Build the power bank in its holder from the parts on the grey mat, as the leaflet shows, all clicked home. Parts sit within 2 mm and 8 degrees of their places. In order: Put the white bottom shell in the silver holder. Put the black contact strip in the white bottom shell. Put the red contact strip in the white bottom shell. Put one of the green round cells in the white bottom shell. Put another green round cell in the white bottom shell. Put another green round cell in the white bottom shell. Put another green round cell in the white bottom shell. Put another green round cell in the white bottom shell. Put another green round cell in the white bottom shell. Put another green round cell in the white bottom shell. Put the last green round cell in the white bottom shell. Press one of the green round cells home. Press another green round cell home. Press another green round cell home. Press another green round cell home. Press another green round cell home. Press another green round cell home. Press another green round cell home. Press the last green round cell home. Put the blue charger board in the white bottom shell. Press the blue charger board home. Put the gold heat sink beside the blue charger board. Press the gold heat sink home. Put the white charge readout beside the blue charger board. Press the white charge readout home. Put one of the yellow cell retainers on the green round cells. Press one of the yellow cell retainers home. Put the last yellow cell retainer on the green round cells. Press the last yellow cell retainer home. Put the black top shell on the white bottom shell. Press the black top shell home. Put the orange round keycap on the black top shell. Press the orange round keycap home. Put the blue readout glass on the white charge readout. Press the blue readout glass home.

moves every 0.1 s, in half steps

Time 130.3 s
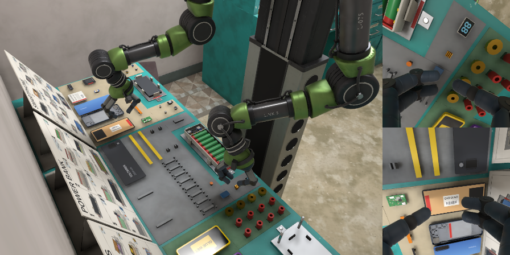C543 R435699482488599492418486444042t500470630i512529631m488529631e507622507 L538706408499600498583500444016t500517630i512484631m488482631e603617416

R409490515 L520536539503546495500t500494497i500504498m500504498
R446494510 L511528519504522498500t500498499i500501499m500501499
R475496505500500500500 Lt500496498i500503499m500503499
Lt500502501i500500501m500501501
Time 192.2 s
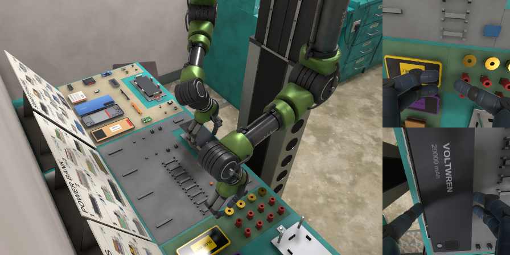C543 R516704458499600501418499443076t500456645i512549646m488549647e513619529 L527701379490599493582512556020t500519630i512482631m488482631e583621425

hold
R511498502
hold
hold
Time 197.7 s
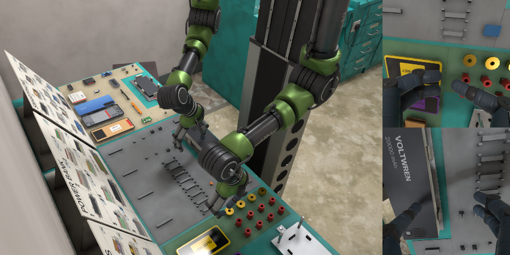C543 R502705454500600499417500444082t500451647i512551646m488551647e515621521 L527701378490599493582512556013t500516629i512485631m488485631e583621425

R381482551493500510500
R371486554493502510500 L501500503500502500500
R370488556494502513500 L498502513499516497500
R368488555493502514500t500499500 L495504530498536496500
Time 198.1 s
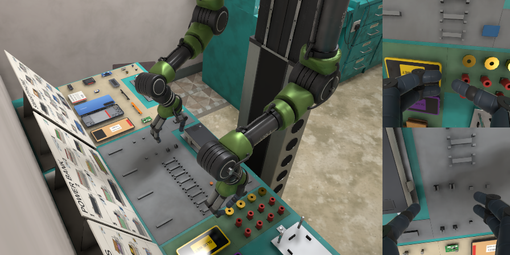C543 R482702462495600495417493445084t500450646i512551646m488551647e519621521 L527701380490599493585512552013t500516630i512485631m488485631e583621425

R368490555494500513500 L490508556497566491500
R368490555494498513500 L484510578496592488500
R368490555498498511500 L482514593497612486500
R367488556501498510500 L479514601499620487500
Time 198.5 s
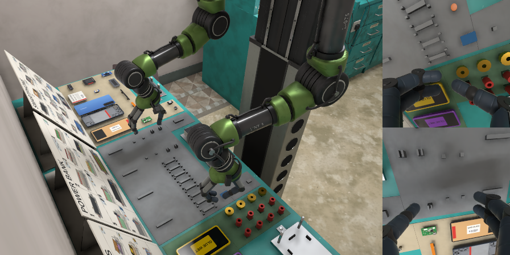C543 R460701470490599491418487444084t500449646i512551646m488551647e520621515 L524703392494600495600507504013t500516630i512485631m488485631e587620423

R366488555502500508500 L480516604499624487500
R366488555500500507500 L481516605500626488500
R368488555 L482522603502626489500
R375488552502500501500 L483528599504618491500
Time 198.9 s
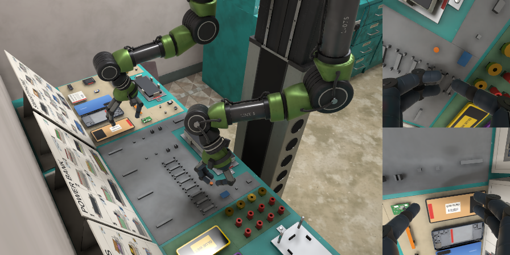C543 R442699477487599491418484444084t500449646i512551646m488551647e511622508 L521705406498600497584501446013t500516630i512485631m488485631e589620416

R395490543 L488540573504588493500
R420492534 L492546545504554498500
R452494521 L498536521503526499500
L501520510
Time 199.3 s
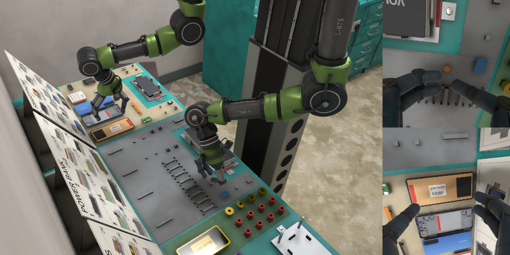C543 R426698483488599491418485444084t500449646i512551646m488551647e500621504 L519712416500600499557499418013t500516630i512485631m488485631e586621413

L502508504
hold
R502498501500500500500
hold
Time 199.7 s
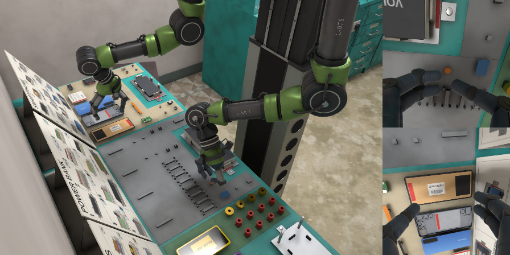C543 R426698484487599492418485444084t500449646i512551646m488551647e499621504 L519713416500600500556500417013t500516630i512485631m488485631e586621413

R500500500 L502502501
L503512499
L503524499
L503534499
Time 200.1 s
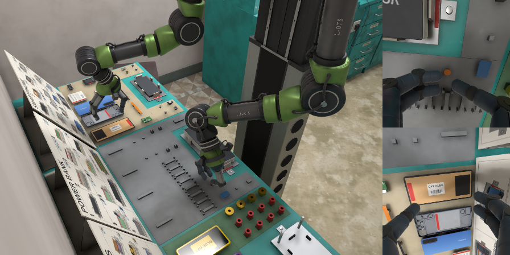C543 R426698484488599492418485444084t500449646i512551646m488551647e498621504 L520714416500600500556500417013t500516630i512485631m488485631e585621413

L502536501
L502526501
hold
hold
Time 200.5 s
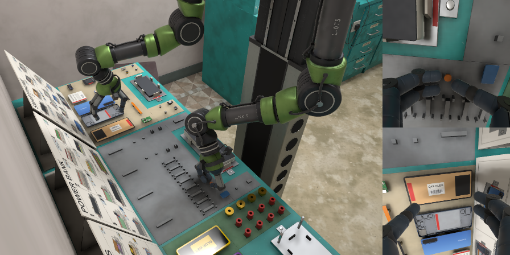C543 R426698484488599492418485444084t500449646i512551646m488551647e499621504 L519719416500600500556500417013t500516630i512485631m488485631e583621414

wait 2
L503500499t500495500i500505500m500505500
hold
Lt500495500i500506500m500505500
Lt500495500i500506500m500505500
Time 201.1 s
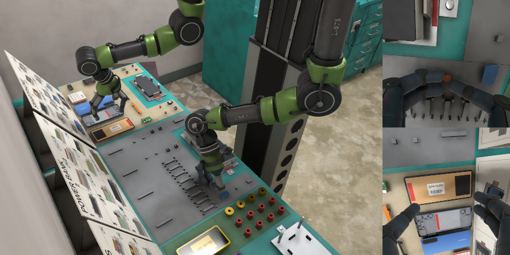C543 R426698484488599492418485444084t500449646i512551646m488551647e499621504 L520719416500600500556500417004t500511630i512490631m488490631e583621414

Lt500495500i500506500m500505500
Lt500499499i500501499m500503499
Lt500499498i500502498m500500499
hold
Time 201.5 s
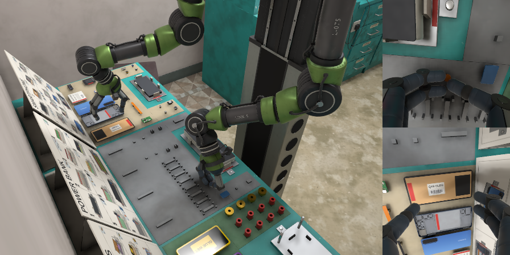C543 R426698484488599492418485444084t500449646i512551646m488551647e499621504 L520719416500600500556500417000t500510630i512490632m488494631e583621414

hold
L502496501
L502484501
L502466501
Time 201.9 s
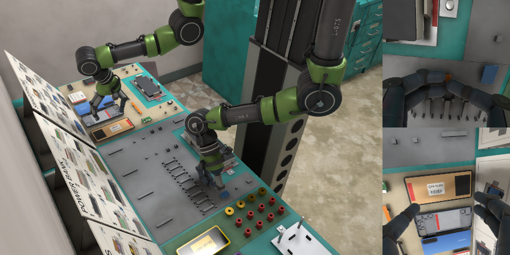C543 R426698484488599492418485444084t500449646i512551646m488551647e499621504 L520719416500600500556500417001t500509629i512491631m488493630e583621414

L500446507
L498428525
L494432553
L490454589
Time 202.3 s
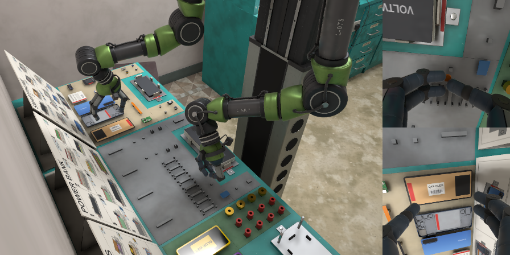C543 R426698484488599492418485444084t500449646i512551646m488551647e499621504 L519709419500600500556500417001t500509629i512491631m488493630e586621412

L486478615
L485492632
L484498638
L484498640503500502500
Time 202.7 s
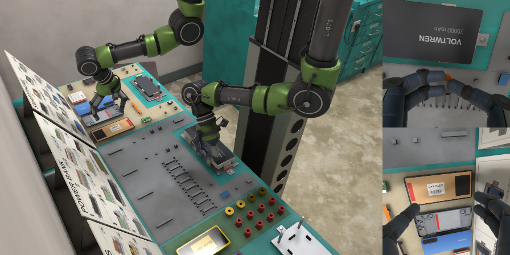C543 R426698483488599492418485444084t500449646i512551646m488551647e498621504 L516706438499600499556500417001t500509629i512491631m488493630e577622413

L484500640505500503500
L486500642507502504500
L484500640
L485498639504500501500
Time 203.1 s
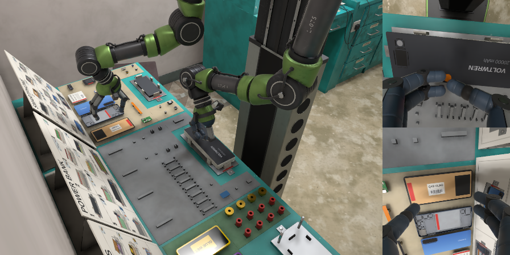C543 R426698484487599492418485444084t500449646i512551646m488551647e499621504 L513706461497600501555502417001t500509629i512491631m488492630e566622421

L486498623
L489498598501498496500
L493498565
L497498537
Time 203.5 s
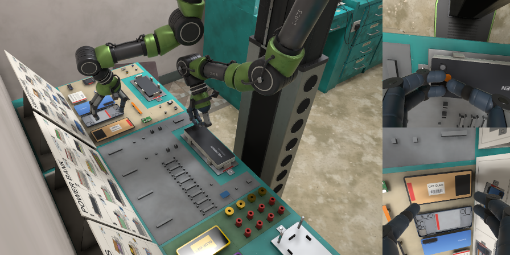C543 R426698484488599492418485444084t500449646i512551646m488551647e499621504 L511706478499600501556502417001t500509629i512491631m488492630e557619433

hold
hold
L503500499
hold
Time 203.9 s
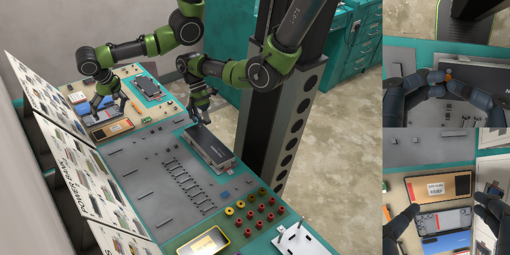C543 R426698484488599492418485444084t500449646i512551646m488551647e499621504 L511706480499600501556502417001t500509629i512491631m488492630e556619434

hold
L503510499498500499500
R503498499 L504518498497500498500
L504524498
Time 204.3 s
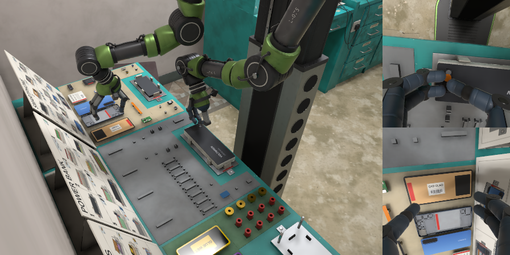C543 R426698484488599492418485444084t500449646i512551646m488551647e499621504 L511708479500600500556500417001t500509629i512491631m488492630e555618435

L504524498
L503518499
hold
hold
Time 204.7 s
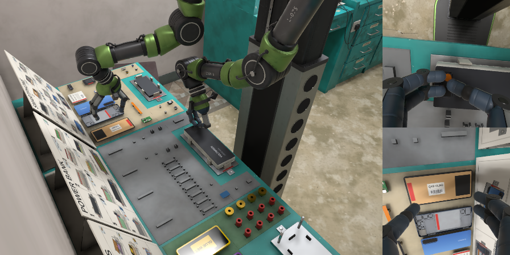C543 R426698484488599492418485444084t500449646i512551646m488551647e499621504 L511711479500600500556500417001t500509629i512491631m488492630e554618437

hold
hold
Li500501500
Lt500500501i500501500
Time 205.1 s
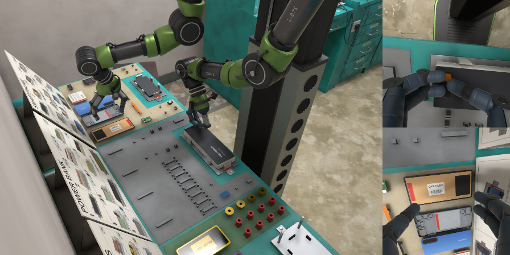C543 R426698484488599492418485444084t500449646i512551646m488551647e499621504 L511711479500600500556500417001t500509629i512491631m488492630e554618437

Lt500502500i500498500m500498500
Lt500503500i500497500m500497500
Lt500505500i500495500m500495500
Lt500508500i500492500m500491500
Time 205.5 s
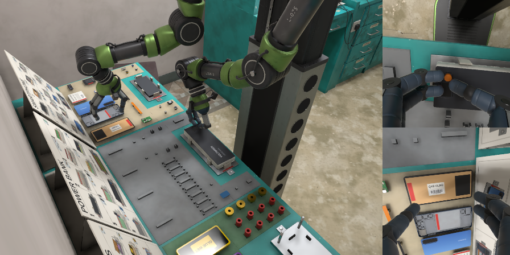C543 R426698484488599492418485444084t500449646i512551646m488551647e499621504 L511711479500600500556500417008t500514629i512487631m488489630e554618437

hold
Li500496499
hold
hold
L503494502
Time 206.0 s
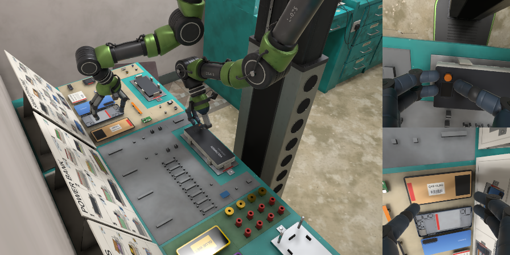C543 R426698484488599492418485444084t500449646i512551646m488551647e499621504 L511711479500600500556500417019t500519629i512482630m488482630e554618437

L502486508503500502500
L499480516505500503500
L496480524507500504500
L496484524507500504500
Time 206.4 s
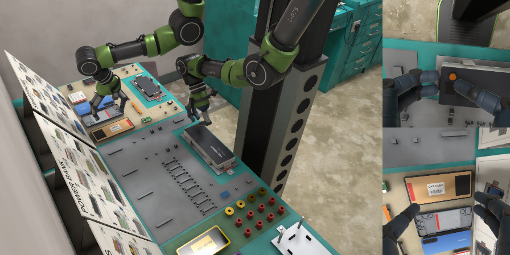C543 R426698484488599492418485444084t500449646i512551646m488551647e499621504 L510708482499600502556503417019t500519629i512482630m488482630e554618436

hold
hold
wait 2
L503498499
hold
